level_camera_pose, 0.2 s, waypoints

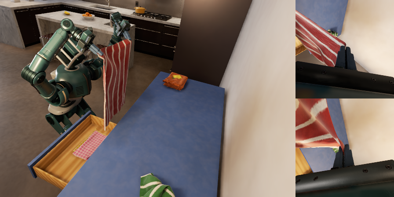R -219 370 903, 80 55 -22, 52 -83 -21, 2. L -93 371 1217, 51 49 -70, 52 -83 -20, 2. Base. Camera 1761, 6 57 82, 100 -10 0
R445592476580555478552417479002 L477593554551549430552417480002 B500500500

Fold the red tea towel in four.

R446597476577560479556420478000 L477598554551550430553418480001
